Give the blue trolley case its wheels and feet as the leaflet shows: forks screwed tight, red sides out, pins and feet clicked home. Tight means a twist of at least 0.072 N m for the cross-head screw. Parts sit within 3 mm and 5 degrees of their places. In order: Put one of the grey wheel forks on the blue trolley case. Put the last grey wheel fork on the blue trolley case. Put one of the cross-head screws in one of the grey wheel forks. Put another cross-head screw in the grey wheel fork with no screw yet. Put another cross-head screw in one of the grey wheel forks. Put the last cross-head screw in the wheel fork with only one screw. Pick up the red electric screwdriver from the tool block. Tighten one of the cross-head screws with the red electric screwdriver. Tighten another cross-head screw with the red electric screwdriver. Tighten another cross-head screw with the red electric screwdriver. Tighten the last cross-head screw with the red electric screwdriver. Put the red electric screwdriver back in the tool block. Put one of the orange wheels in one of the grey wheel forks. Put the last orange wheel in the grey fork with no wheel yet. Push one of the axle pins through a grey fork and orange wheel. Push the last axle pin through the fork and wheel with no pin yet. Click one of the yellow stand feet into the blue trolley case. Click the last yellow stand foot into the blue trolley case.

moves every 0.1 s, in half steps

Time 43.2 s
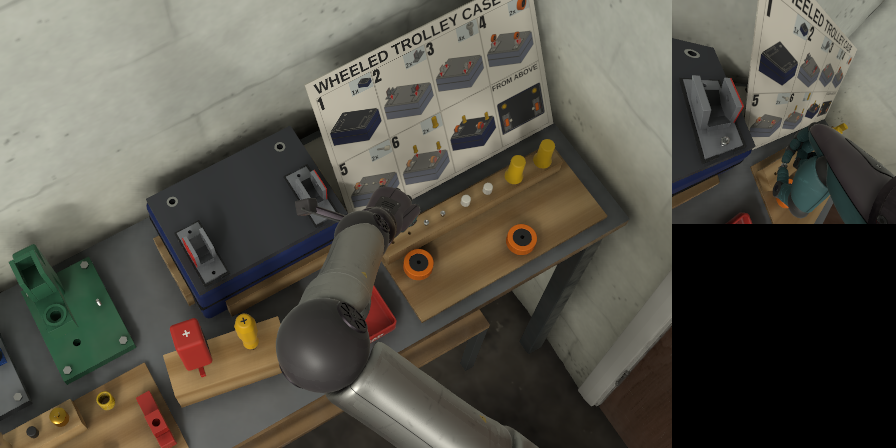C566 R511867414500600500545500589000t517534606i519556607m506544571r490541563l479539557e492753328

R386444461500524500500e451510404
R383450459500524500500
R380456460500526500500
R378460459500526500500
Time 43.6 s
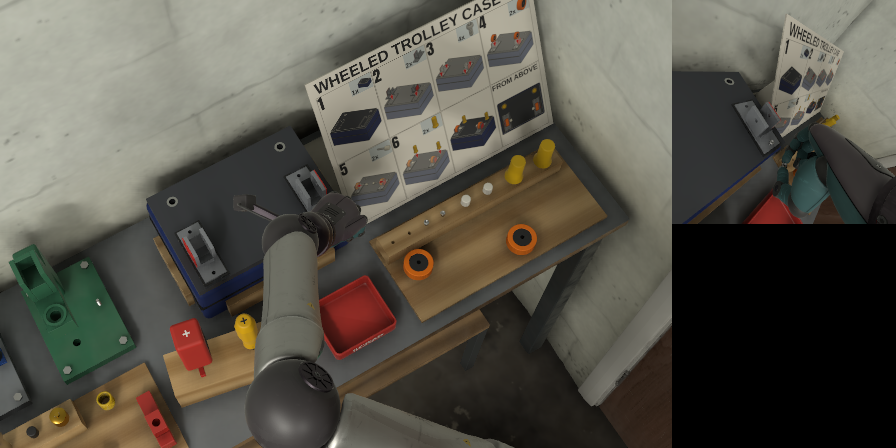C566 R490859407500600500558500582000t517534606i519556607m506544571r490541563l479539557e484756312

R380464460500526500500
R378468459500524500500
R379474457500524500500
R378480456500522500500
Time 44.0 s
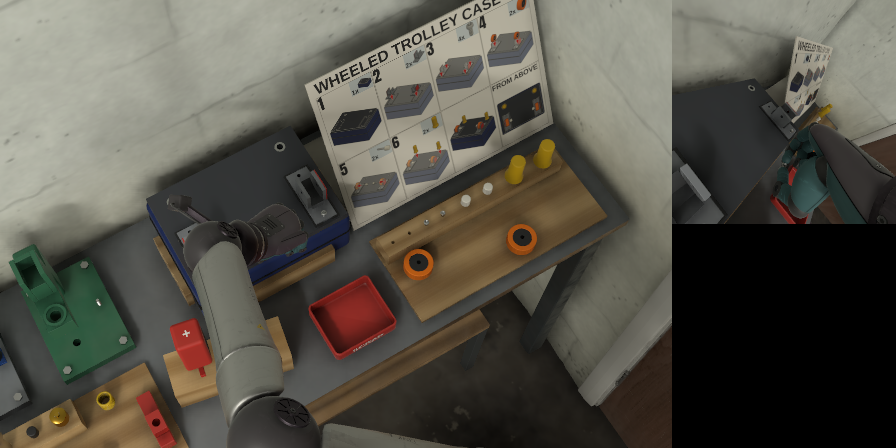C566 R468854400500600501569499572000t517534606i519556607m506544571r490541563l479539557e479761304

R379490457499520502500
R393506462499518502500
R412520469499514502500
R445530480
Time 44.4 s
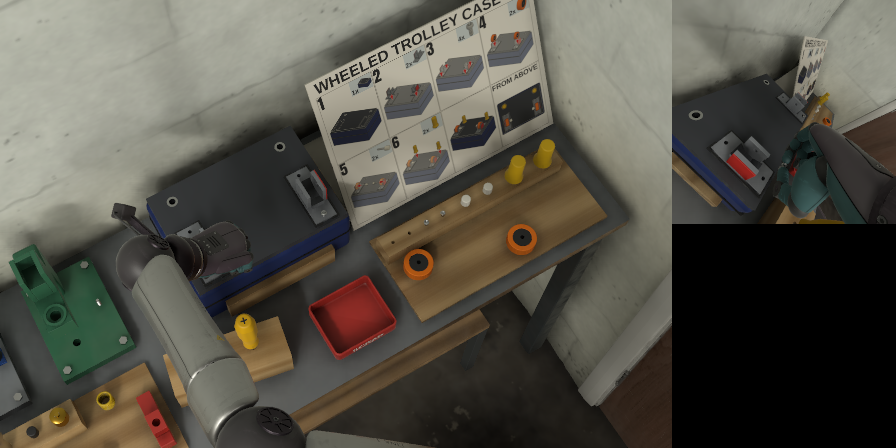C566 R450855394500600500576500565000t517534606i519556607m506544571r490541563l479539557e475770304

R472532489500504500500
R493522496
hold
R503502499499500502500
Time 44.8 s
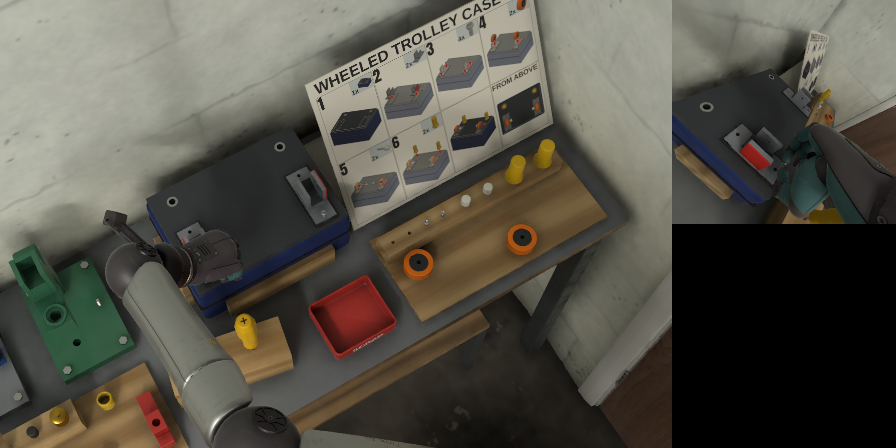C566 R448859394500600500577500564000t517534606i519556607m506544571r490541563l479539557e474774305

hold
hold
R503504499
R503512499
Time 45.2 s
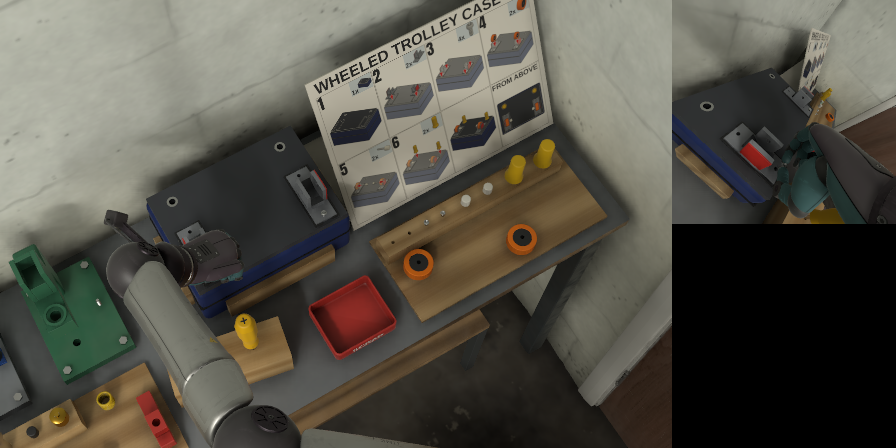C566 R448859394500600500577500564000t517534606i519556607m506544571r490541563l479539557e474774305

R503516499
R501514498
R501508498
hold
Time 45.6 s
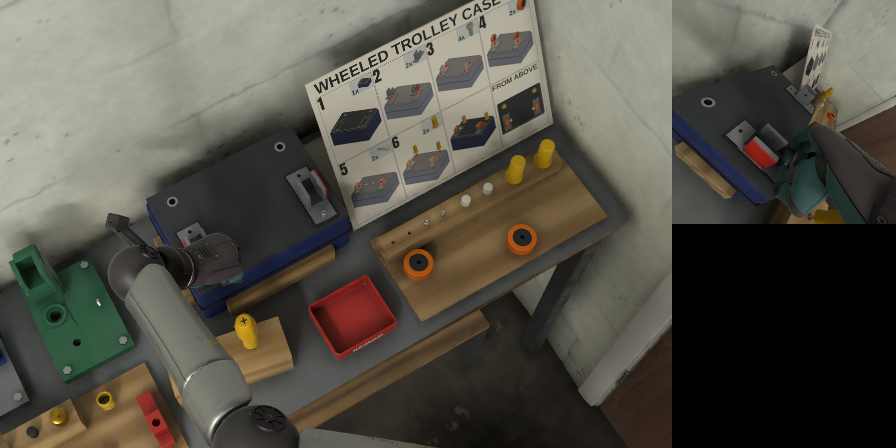C566 R448862394500600500577500564000t517534606i519556607m506544571r490541563l479539557e473776305

R503500499
hold
hold
R503502499
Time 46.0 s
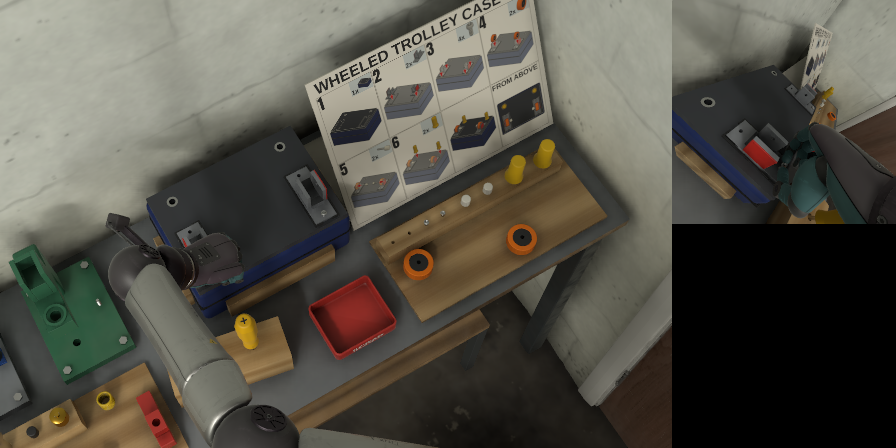C566 R448862394500600500577500564000t517534606i519556607m506544571r490541563l479539557e473776306

R501504498
R501504498
hold
hold
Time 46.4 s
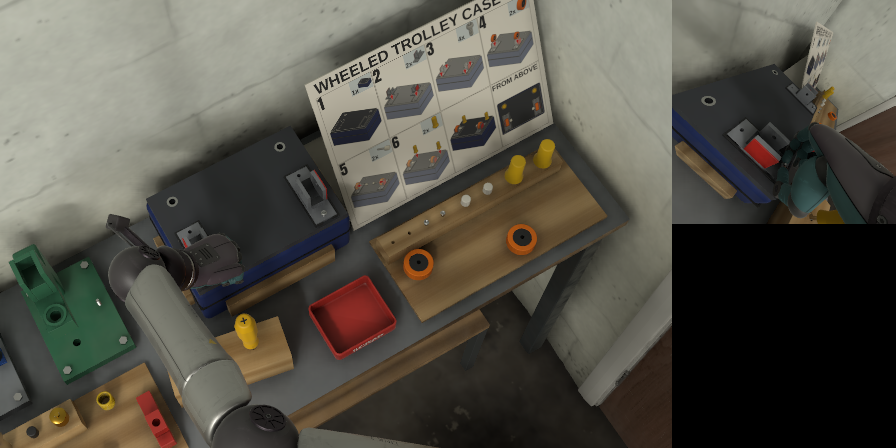C566 R448863394500600500577500564000t517534606i519556607m506544571r490541563l479539557e473776306

R504498497
hold
hold
Ri500499500
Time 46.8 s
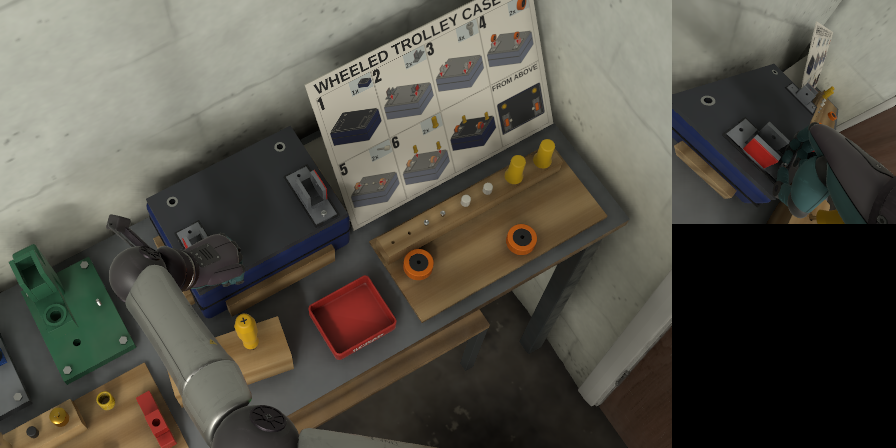C566 R448863394500600500577500564000t517534606i519556607m506544571r490541563l479539557e473776306

Rt500501500i500499500
Rt500499500i500501500
Rt500496500i500503500
Rt500495501i499505499
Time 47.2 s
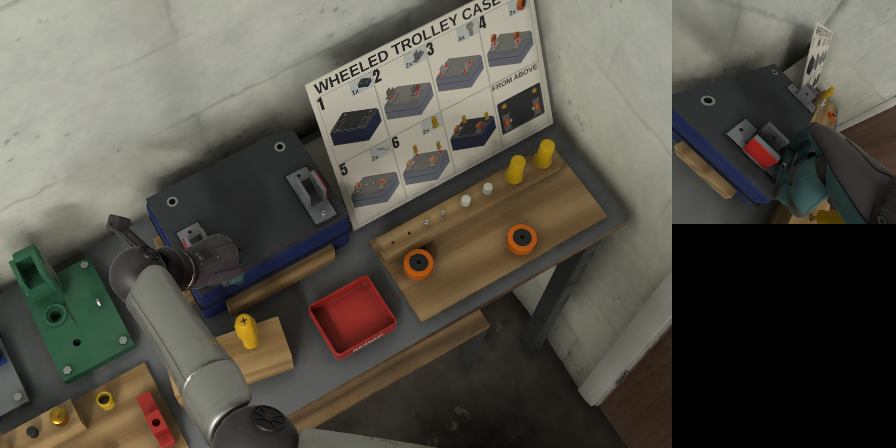C566 R448863394500600500577500564003t517532606i519557608m506544571r490541563l479539557e473776306

Rt500496500i499506500
Rt500499500m500500502r500500501l500500501
Rr500500502l500500502
Rt500501500m500500502
Rm500500502r500500502
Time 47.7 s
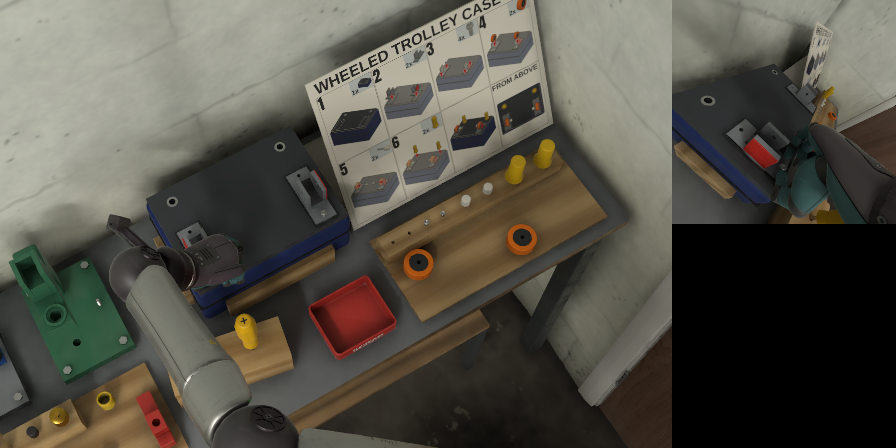C566 R448863394500600500577500564008t517530607i518563608m506543573r490541565l478539559e473776306

Rl501500501
hold
Rr500500501
hold
R501494498t500499500i500501500
R503480499500498500500
R509464500500496500500
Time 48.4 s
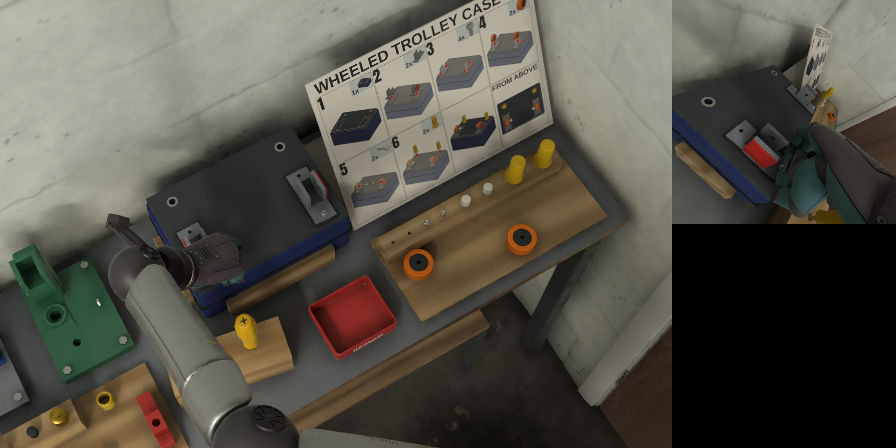C566 R448861394500600500577500564009t517530607i518564608m506543574r490541566l479539559e473776306

R530452508500486500500
R555452517500476500500
R586460528500462500500
R607474535500452500500
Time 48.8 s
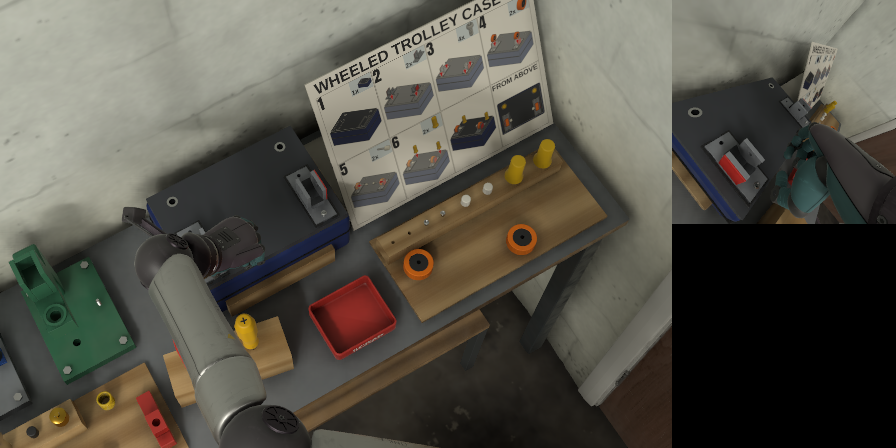C566 R457854397500600500566500575009t517530607i518564608m506543574r490541566l479539559e477766303

R617486536500444500500
R617494536500440500500
R613500536502438501500
R608506536502438501500
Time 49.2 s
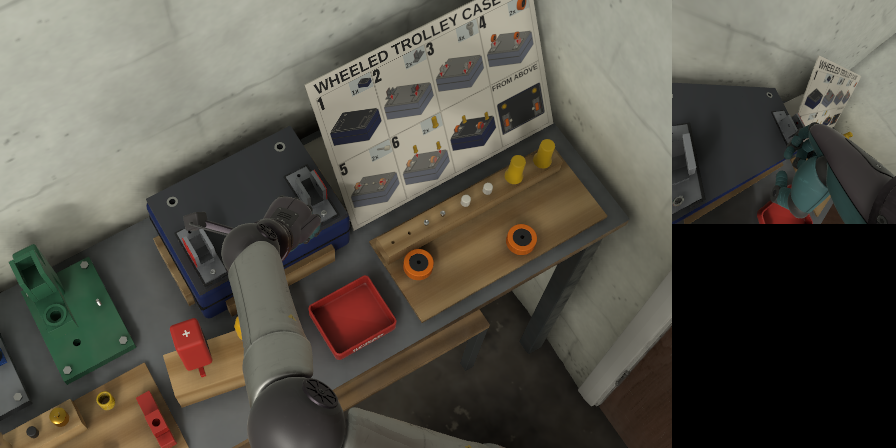C566 R477854404500600499535501594009t517530607i518564608m506543574r490541566l479539559e485751306

R607510535502438501500
R603514533500438500500
R597514532500440500500
R591514530502442501500
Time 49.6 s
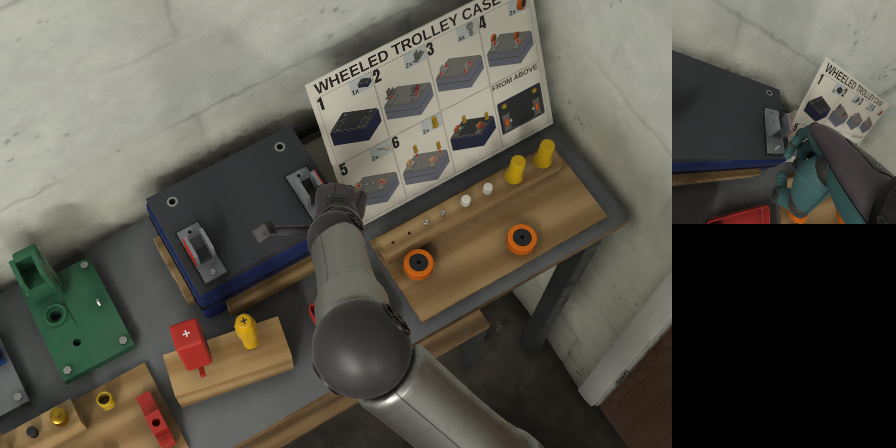C566 R495856410500600499499501600009t517530607i518564608m506543574r490541566l479539559e502739322

R584514527502448501500
R579516524502452501500
R574518523502454501500
R573520525502456501500
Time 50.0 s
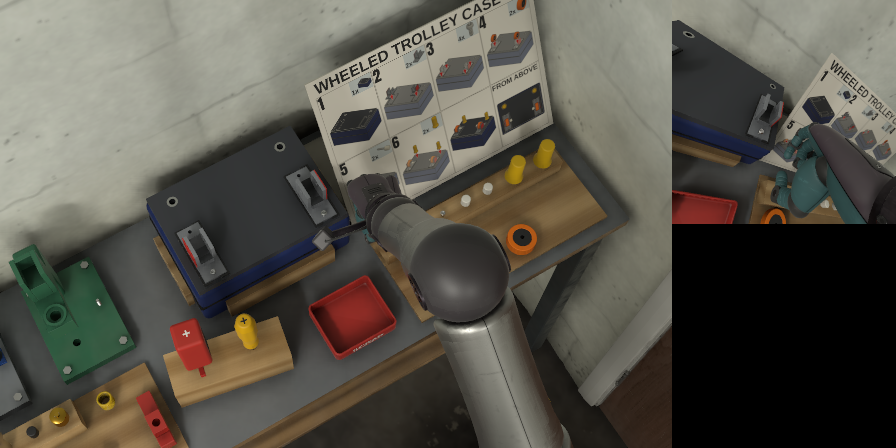C566 R508860414501600500470500595009t517530607i518564608m506543574r490541566l479539559e527734340

R573522525499458502500
R572524522499458502500
R574530523499460502500
R574536523501460503500
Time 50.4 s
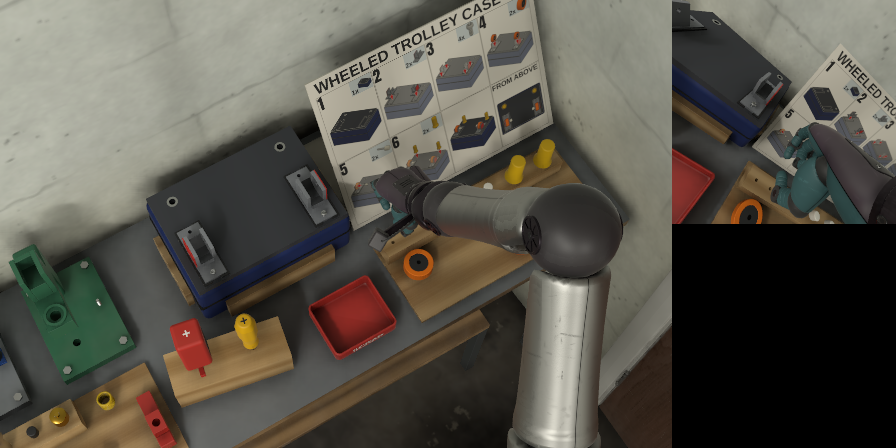C566 R518864418501600500450501586009t517530607i518564608m506543574r490541566l479539559e558738353

R573544525501460503500
R571554524501460503500
R567560524501462503500
R549556519501470503500
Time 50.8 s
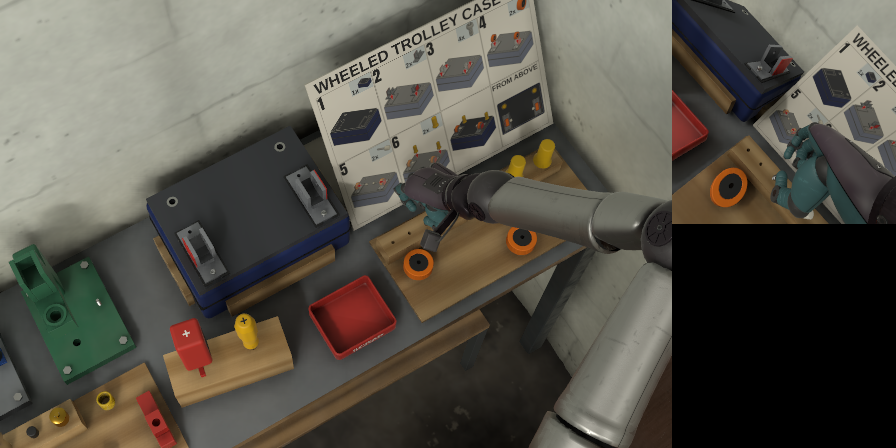C566 R531875423501600500429501570009t517530607i518564608m506543574r490541566l479539559e595760359

R529544510501480503500
R509526500
R501512498500496500500
R498502499
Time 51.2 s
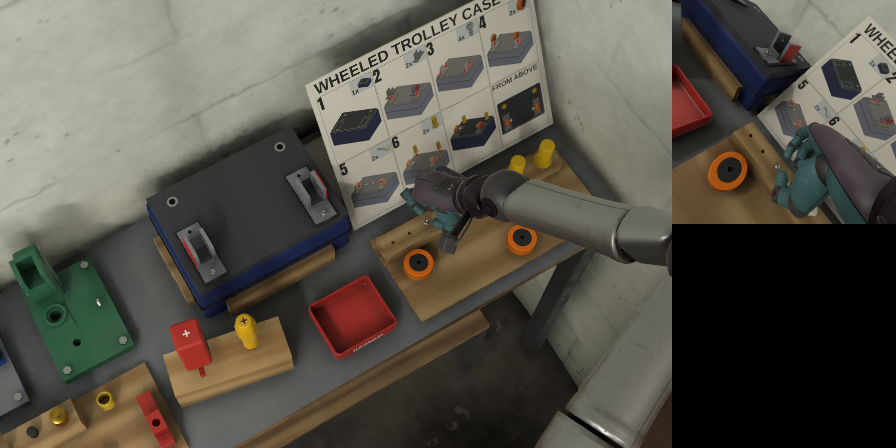C566 R534879424500600500424500565009t517530607i518564608m506543574r490541566l479539559e606773358

hold
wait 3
R497498496
hold
R497498498
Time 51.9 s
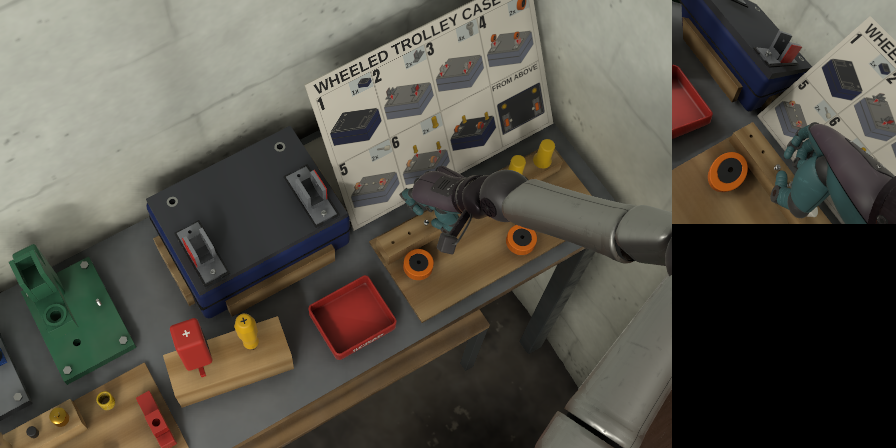C566 R533879423500600500424500565009t517530607i518564608m506543574r490541566l479539559e606773358

hold
R498500499
hold
hold
R499510497
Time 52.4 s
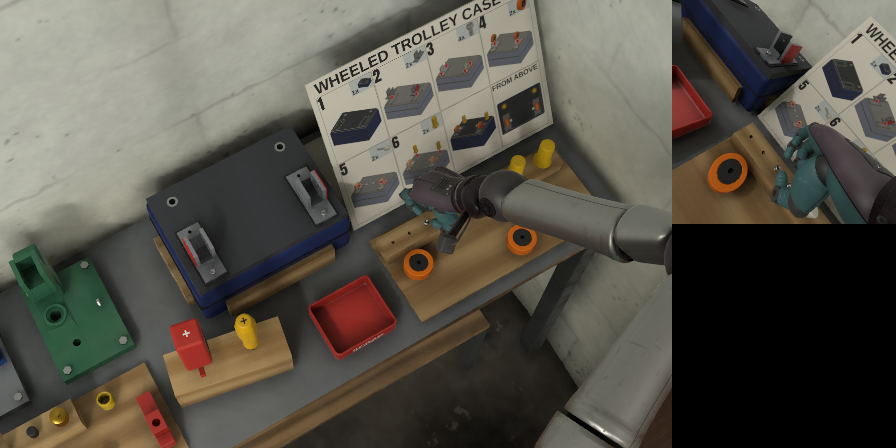C566 R533879424500600500424500565009t517530607i518564608m506543574r490541566l479539559e605773359

R497522496
R497528498
R498526499
R501516498
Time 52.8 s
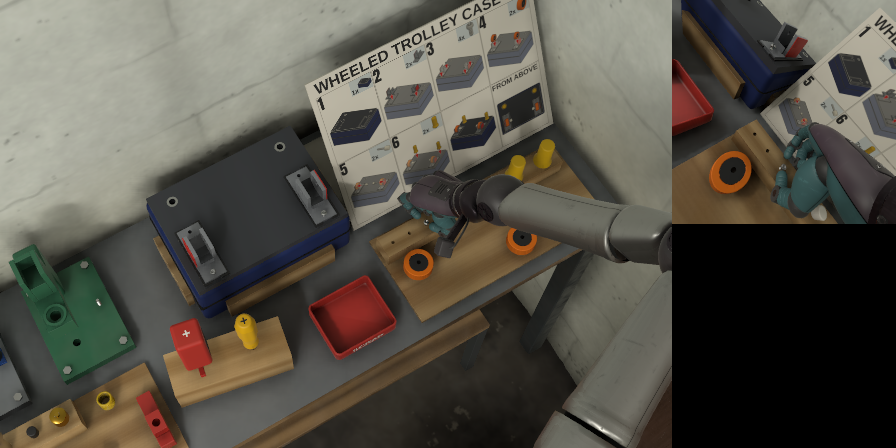C566 R533883424500600500424500565009t517530607i518564608m506543574r490541566l479539559e604775360

hold
hold
Rt500505500i500496501
hold
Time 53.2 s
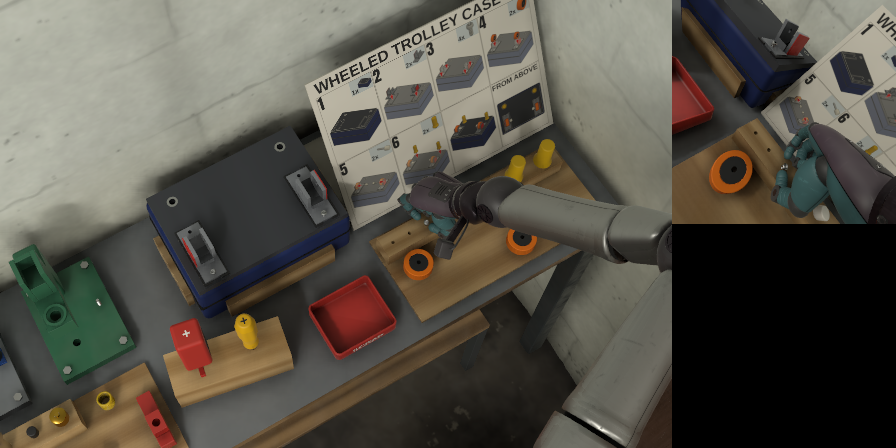C566 R533884424500600500424500565006t517531607i518562608m506543574r490541566l479539559e604776361

Ri500495501
Ri500495500
Rt500501500i501495500
Rt500501500i501495500
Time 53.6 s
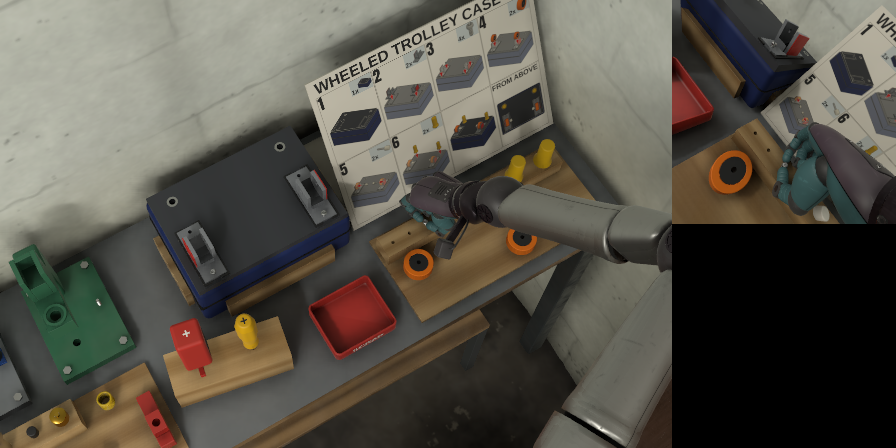C566 R533884424500600500424500565001t517535607i519557608m506543574r490541566l479539559e604776360

Rt500502500i500495500
Rt500500499i500499500
Rm500500498r500500498l500500499
Ri500501499r500500497l500500498
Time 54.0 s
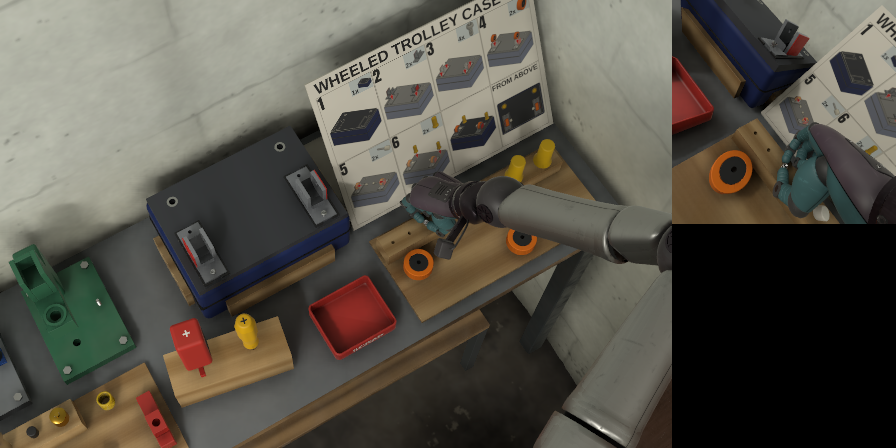C566 R533884424500600500424500565001t517534606i519556607m506544573r490541565l479539559e604776360

Rt500502499i500499500m500500497
Rl500500498
Rr500500499
hold
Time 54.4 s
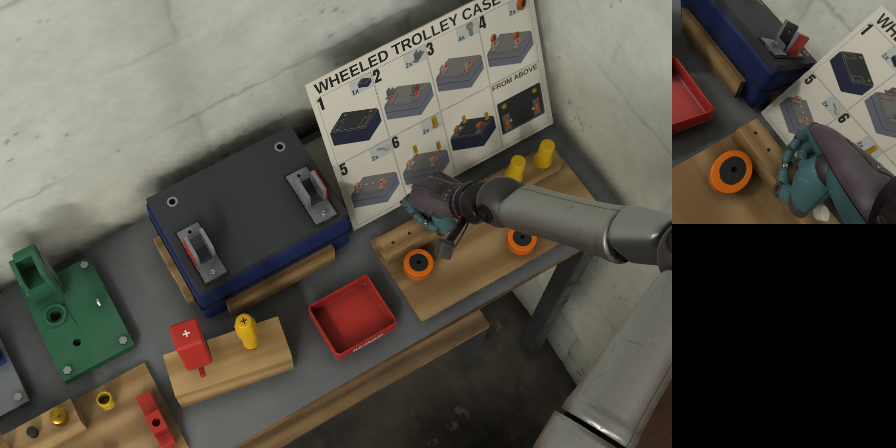C566 R533884424500600500424500565000t517535606i519556607m506544571r490540563l479539557e604776360

R501500498
R501492498
R501480498500498500500e511498492
R499462497500496500500e520496484
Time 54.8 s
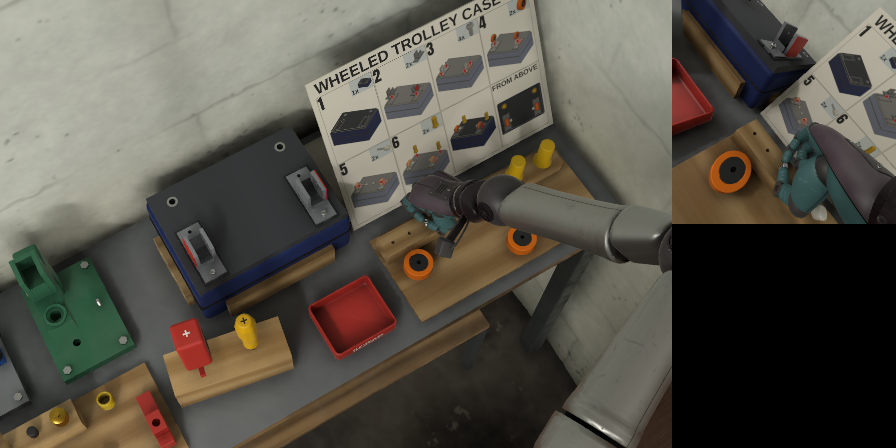C566 R533882424500600500424500565000t517535606i519556608m506543571r490540563l479539557e604775360

R497446498503490499500
R488422500503482499500
R477400503504472497500
R463382509504462497500
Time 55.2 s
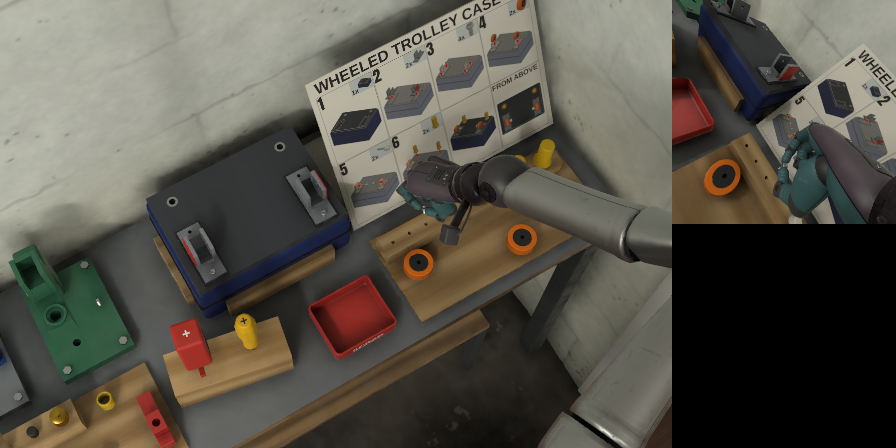C566 R530869424501600502417500555000t517535606i519556608m506543571r490540563l479539557e609774356

R447378512504454497500
R432380515504448497500
R419388517504444497500e463522537
R410396518504444500500
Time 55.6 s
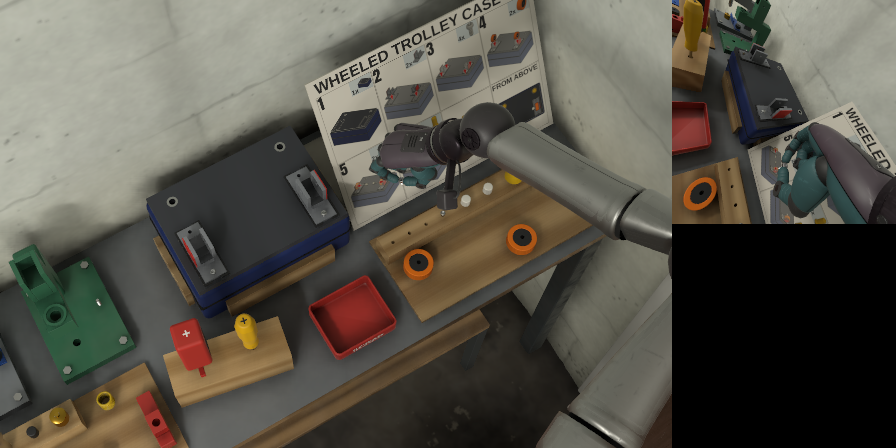C566 R519849427502600505404500527000t517535606i519556608m506543571r490540563l479539557e607776358

R401406520504444500500
R392420524504448500500
R384438526504450500500
R379468528504458500500
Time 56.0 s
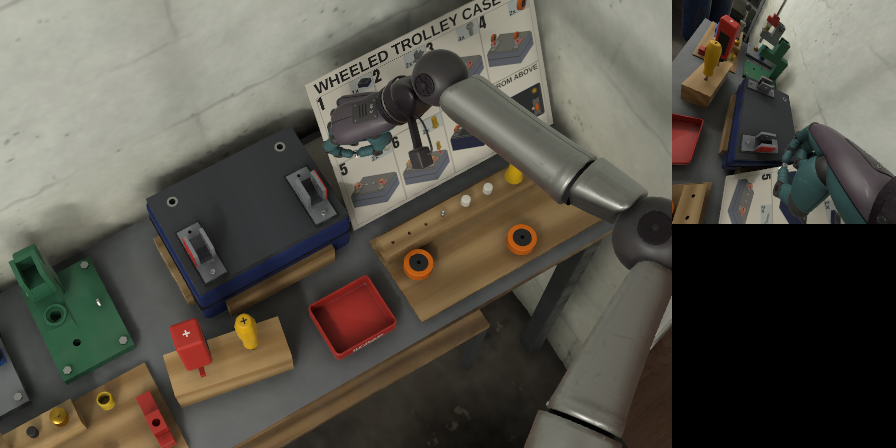C566 R500836432499600507400500496000t517535606i519556608m506543571r490540563l479539557e592779368

R381498527504466500500e376540554
R396540522503478499500
R417574517
R445600512
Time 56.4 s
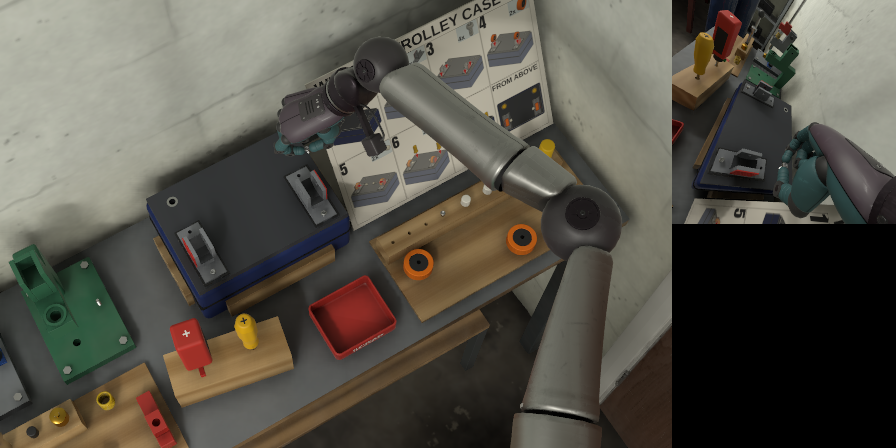C566 R483843436499600508401500483000t517535606i519556608m506543571r490540563l479539557e573786376

R468604507
R486588504
R496564500
R500534500
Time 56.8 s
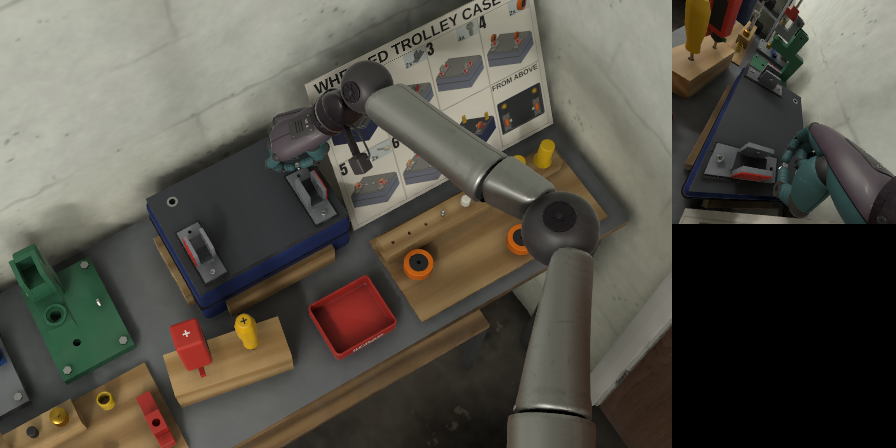C566 R479858437499600508401500483000t517535606i519556608m506543571r490540563l479539557e568794378

hold
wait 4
R504498497
hold
hold
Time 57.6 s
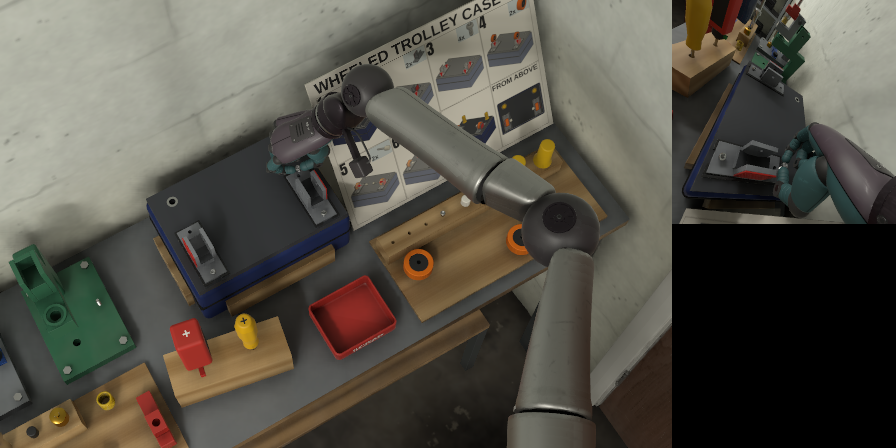C566 R480859437499600509401500484000t517535606i519556608m506543571r490540563l479539557e568795378

hold
R502504497497500505500t501501500i501498499
R503510495494500506500
R503514495494500506500
R502514497
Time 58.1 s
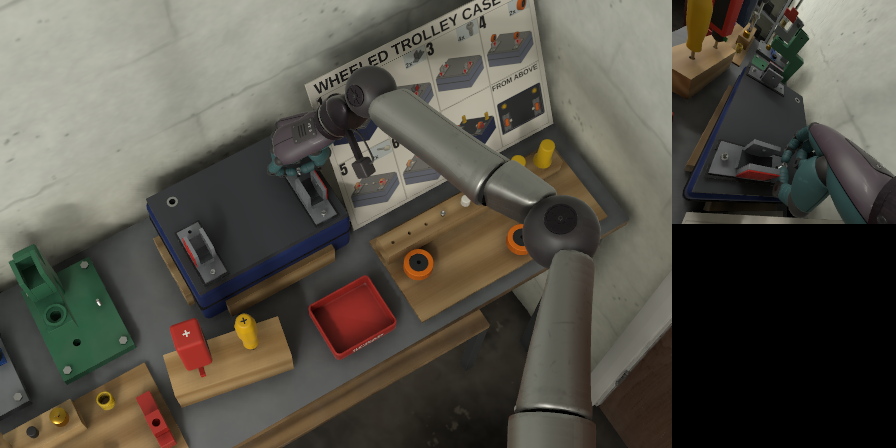C566 R480860437496600506401497484000t518534606i519555608m506543571r490540563l479539557e569797378

hold
hold
hold
hold
R502502497
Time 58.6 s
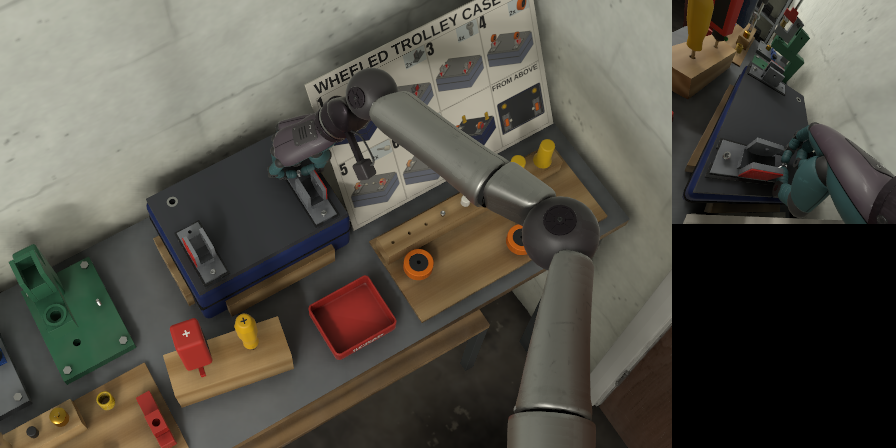C566 R480862437496600506401497484000t518534606i519555608m506543571r490540563l479539557e569798378

R502504497
R503506499
R503504499
R503502499
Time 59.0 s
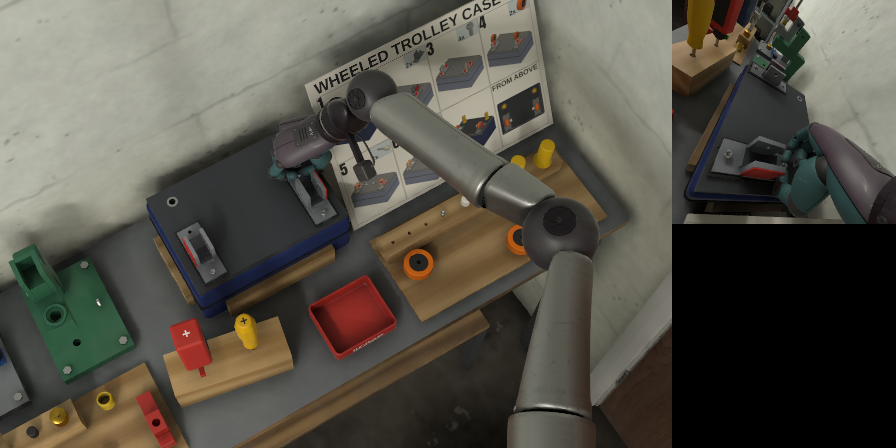C566 R480863437496600506401497484000t518534606i519555608m506543571r490540563l479539557e569799378

hold
hold
hold
Rt500501500i500499500
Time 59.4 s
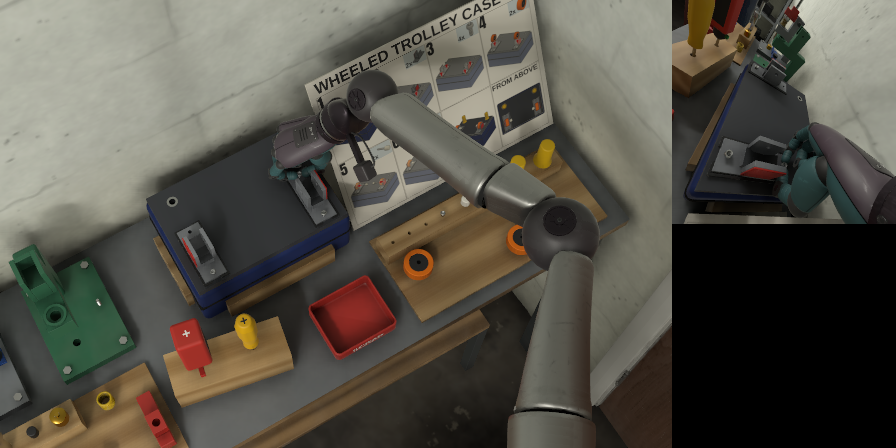C566 R480863437496600506401497484000t518534606i519555608m506543571r490540563l479539557e569799378

Rt500499500i500501500
Rt500496500i500503500
Rt500495500i500505500
hold
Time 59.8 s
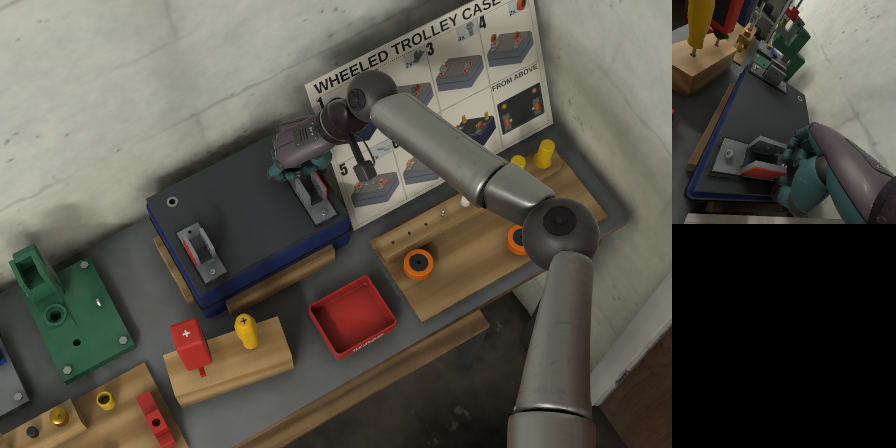C566 R480863437496600506401497484006t518530606i519559608m506543571r490540563l479539557e569799378

Rt500499500i499505500m500500502r500500502l500500501
Rm500500503l500500502
Rt500501500i499502500r500500502
Ri499501500r500500502l500500502
Rm500500501
hold
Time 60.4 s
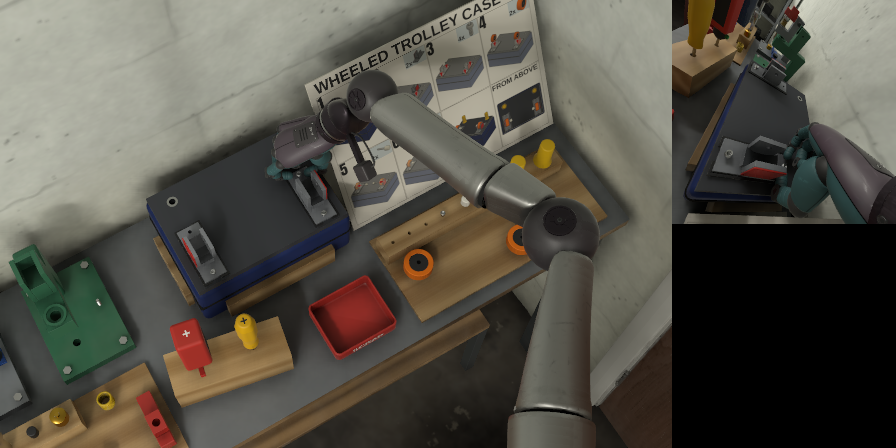C566 R480863437496600506401497484008t518531607i518563608m506543574r490540566l478539559e569799378

hold
R501478498t500499500i500501500e500498500
R503454499e504486497
R505420498e506468497
R513398498
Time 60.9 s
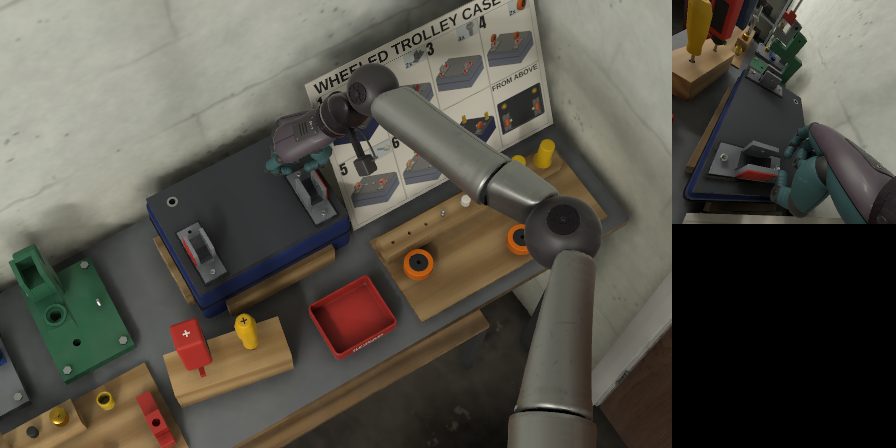C566 R480857437496600506401497484009t518530607i518564608m506543574r490540566l478539559e570796378

R524382495
R539384492
R560402488500502500500
R579430487500506500500
